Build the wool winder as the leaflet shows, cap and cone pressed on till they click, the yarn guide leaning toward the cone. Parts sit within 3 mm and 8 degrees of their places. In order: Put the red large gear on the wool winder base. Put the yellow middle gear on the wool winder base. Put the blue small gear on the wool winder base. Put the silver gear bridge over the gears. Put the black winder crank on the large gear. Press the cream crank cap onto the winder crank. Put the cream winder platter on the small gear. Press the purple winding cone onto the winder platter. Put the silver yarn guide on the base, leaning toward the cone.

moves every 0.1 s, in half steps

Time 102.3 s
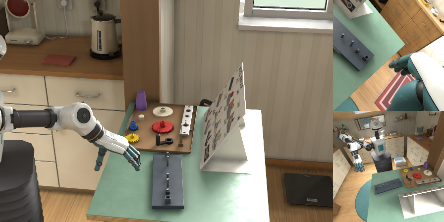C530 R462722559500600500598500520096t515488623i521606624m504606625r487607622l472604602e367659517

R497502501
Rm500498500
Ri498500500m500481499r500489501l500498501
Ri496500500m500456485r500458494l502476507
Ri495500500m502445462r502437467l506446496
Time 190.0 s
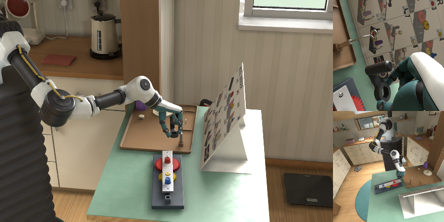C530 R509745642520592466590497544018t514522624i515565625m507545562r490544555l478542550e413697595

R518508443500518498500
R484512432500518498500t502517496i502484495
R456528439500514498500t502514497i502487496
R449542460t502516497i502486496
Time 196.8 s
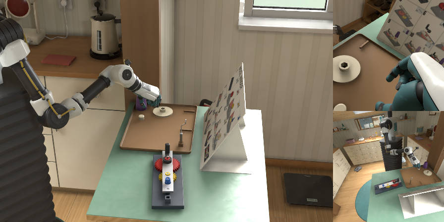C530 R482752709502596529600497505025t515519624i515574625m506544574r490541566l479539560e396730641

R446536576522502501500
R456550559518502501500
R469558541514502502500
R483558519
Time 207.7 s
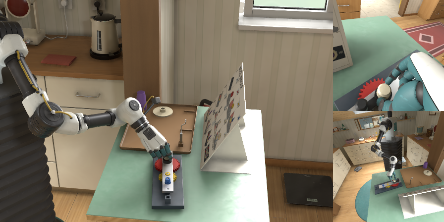C530 R500762629537592515550494414018t516524624i515570625m507545564r490543557l478541551e402709598

Rt499494500i500505500m500500506r500497505l501498505
Rt499499500m499500506r500498505l500500503
R498508498m499500505r500499505l500500503
Rt500501500m500499504r500501503l500500503
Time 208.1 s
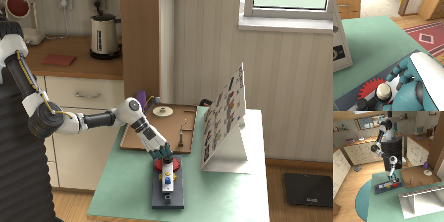C530 R500762629537592515550494414027t515518624i515575625m506544572r490540563l478540556e402710598

Rm500500502r500500502l500500502
Rr500500502
Rl501500501
hold
R500498496
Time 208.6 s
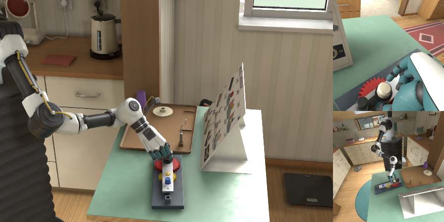C530 R500762629537592515550494414026t515518624i515575625m506544574r490540566l479540559e401710598

R500490496l500499501
R500472496i500501500
R500452494
R498444512500494500500
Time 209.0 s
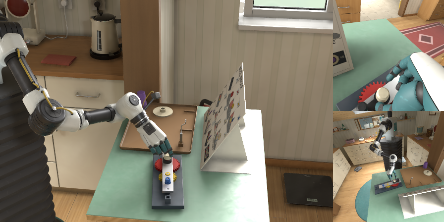C530 R500755629537592515550494414027t515518624i515576625m506544574r490540566l478539560e403705594

R497452548500484500500
R497470584500474500500t500499500
R497484604502470500500
R497494610502468500500
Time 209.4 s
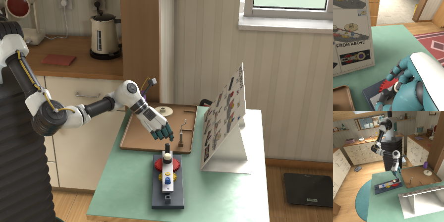C530 R500749647533592522564495423027t515518624i515576625m506544574r490540566l478539560e404709599

R497498610502466498500
R497500610502466498500
R497502608504466498500
R497504608504468500500
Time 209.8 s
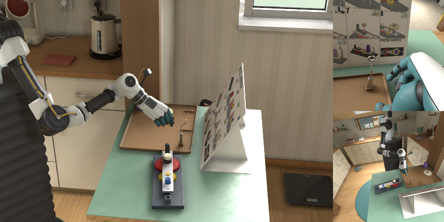C530 R499749670528591530580495440027t515518624i515576625m506544574r490540566l478539560e402721616

R497504608502468500500
R497504608502468500500
R497502608502466500500
R497504608502468500500
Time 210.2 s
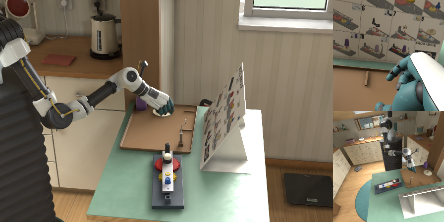C530 R498749693520591536591496459027t515518624i515576625m506544574r490540566l478539560e401727635

R499502608504468500500
R499506608504468500500
R499508610504468500500
R497516606502468500500
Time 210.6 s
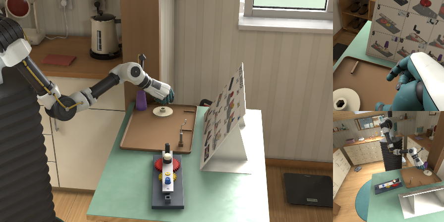C530 R498750716512590541598496480027t515518624i515576625m506544574r490540566l478539560e401728652

R497526604502468500500
R499540590502474500500
R498552570502480500500
R497560546502486500500
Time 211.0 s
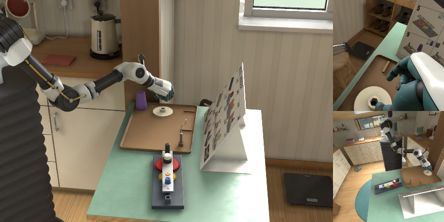C530 R497757734504590543600497497027t515518624i515576625m506544574r490540566l478539560e402725666

R499560520502492500500
R500548502
R500534494
R500520494
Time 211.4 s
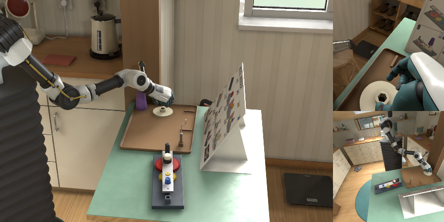C530 R497766736503590543600497500027t515518624i515576625m506544574r490540566l478539560e402724669

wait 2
R500502494
hold
R500504494
R500508494
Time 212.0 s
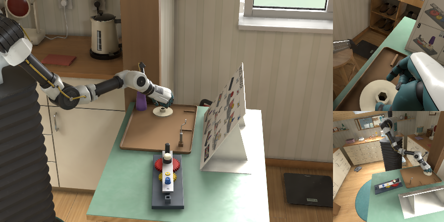C530 R497766736503590543600497500027t515518624i515576625m506544574r490540566l478539560e402724669

R500516496
R500526496
R500532496t500505500i500496500
R500528494
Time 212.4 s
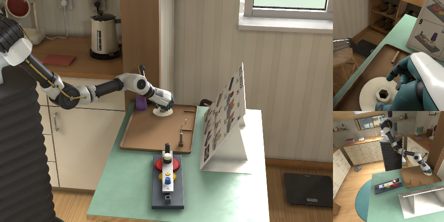C530 R497771736503590543600497500026t515518624i515575625m506544574r490540566l478539560e402724670

R500520494i500496500
Rt500503500i500496500
R498504496t500503500
Rt500503500i500496500
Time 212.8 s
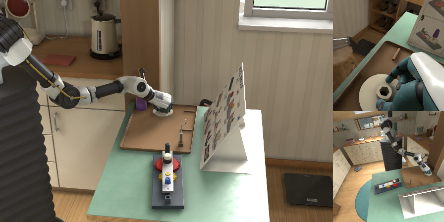C530 R497773736503590543600497500020t515523624i515571625m506544574r490540566l478539560e402724670

Rt500503500i500496500
Rt500503500
Rt500504500i500496500
Rt500499500i500496500
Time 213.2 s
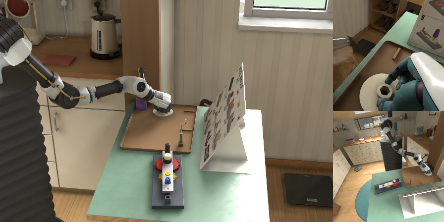C530 R497773736503590543600497500015t515525624i516566625m506544574r490540566l478539560e402724670

hold
Rt500505499i500497499r500500499l500500499
R500502494t500513497i501491497m500500498r500500497l501500498
R500500494t501520495i502485495m500500497l501500497
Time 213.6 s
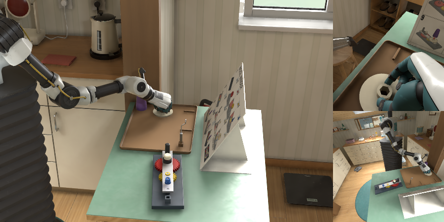C530 R497773736503590543600497500013t515526624i516565625m506544573r490540565l479539558e402724670

Rt501519495i502484495m500500497r500500497
Rt501513497i502489497m500500497r500500497l501500497
Rt501507499i501494499m500500497r500500497
Rm500500497r500500497l501500498
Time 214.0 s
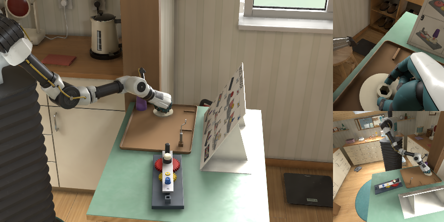C530 R497773736503590543600497500013t515527624i516565625m506544569r490540561l479539555e402724670

Rm500500497r500500497l500500498
Rm500500497l500500498
R500500496
R500498496t500507498m500500497r500501498l500501498
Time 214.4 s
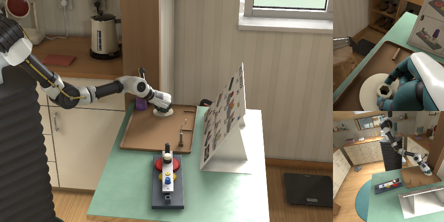C530 R497773736503590543600497499013t515527624i516566625m506544566r490540559l479539553e402724670

R500496496
hold
Ri501492498m500501499r499501499l500501499
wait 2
R500490494r500502499l500501500
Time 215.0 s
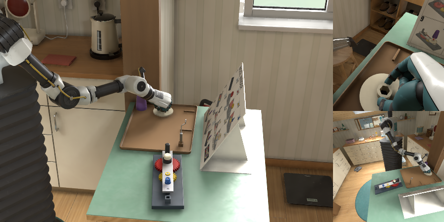C530 R497772736503590543600497500014t515527624i516565625m506545563r490541557l478541551e402724670

R500476494
R500452490
R500434484500504500500
R501414464500512500500
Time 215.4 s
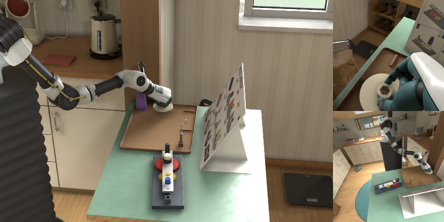C530 R497764735504590543600496499014t515527624i516565625m506545563r490543556l478542551e402725668

R502410442500520500500t501509498
R501422414500530500500t501510498i501490497
R501442396500538502500t501512497i501488496
R502466380500544502500t502514497i502486496
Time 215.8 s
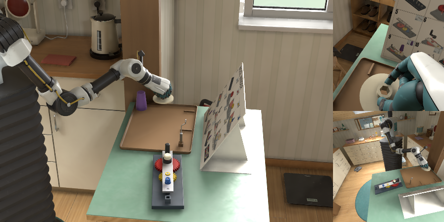C530 R497748721512590542598496481013t515527624i515565625m506545563r490543556l478542551e401727659

R504482376500546500500t502516496i503485496
R502496372500548500500t502518495i503484495
R502502374500548500500i502483494
R502506372500548500500
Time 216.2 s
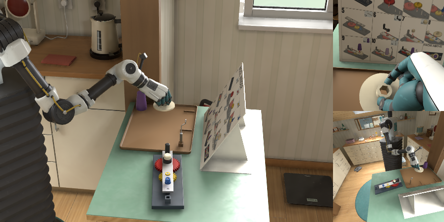C530 R497745698524590537587496451012t515528624i516565625m506545563r490543556l478542551e400728644

R504506370500548500500
R502506372500548502500
R502504374500548502500
R502504374500548500500
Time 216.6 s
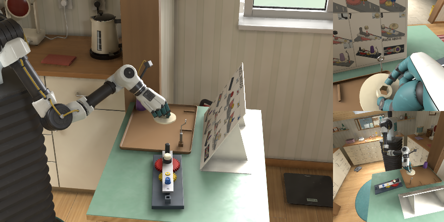C530 R498745676533590529570497429012t515527624i515564625m506545563r490543556l478542551e402726628

R504504374498546500500
R502504372498546500500t501515496i502486496
R502504374500546500500t502516495i503485495
R502504374500548500500t502517495i503484495
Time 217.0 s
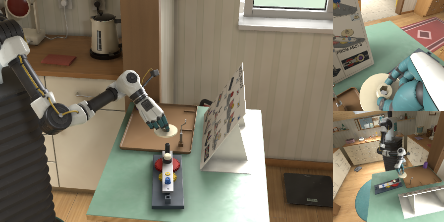C530 R499745649541590515541497409013t515527624i515565625m506545563r490543556l478542551e405718613

R504504374500548500500
R502504374498548500500t501517495
R502504374498546502500t501514496i502486496
R502508376500546502500t501516495i502484495
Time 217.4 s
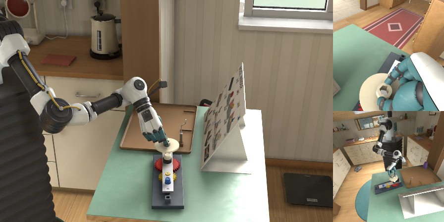C530 R500745625544590501509496400012t515528624i516565625m506545563r490543556l478542551e409708602

R502514380500544500500t501517495i502483494
R501522390500542500500
R501530404500536500500t502517495
R502538432500526500500
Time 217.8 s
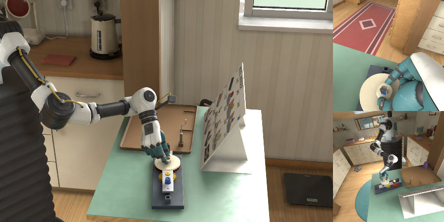C530 R500749603542590489481497402012t515528624i515565625m506545563r490543556l478542551e412701598

R501544458500516500500
R499538480
R500528490t501512497i502489497m500500499
R500516496t500507498i501494498
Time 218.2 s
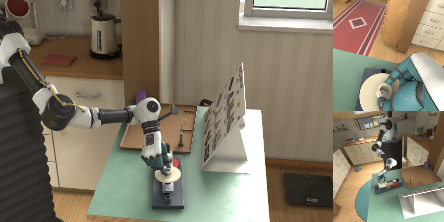C530 R501755598541590486474497404013t515527624i515565625m506545563r490543556l478542551e411705602

hold
R500504496i501493498
Rt501507499m500500501
hold
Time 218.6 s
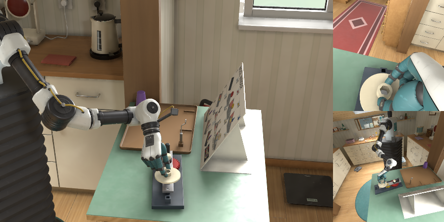C530 R500756598541590486474497404013t515527624i515565625m506545562r490543556l478542551e411706602

hold
hold
R502506496
hold
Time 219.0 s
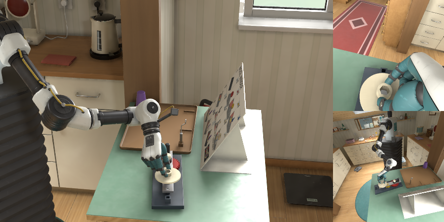C530 R501756598541590486474497404013t515527624i515565625m506545563r490543556l478542551e411706602

hold
hold
R500506498t500509498i501491498
R500508498502500502500t501515496i502486496
R500510500502502502500t501516496i502485496
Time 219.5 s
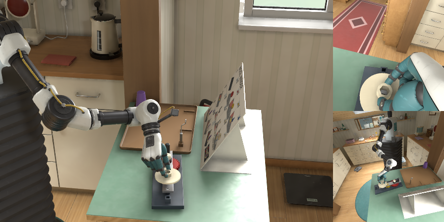C530 R501757598541590486474497404013t515527624i515565625m506545563r490543556l478542551e411706603

R500512500504502502500t502517495i503484495
R500514500
R500514498
R500516498
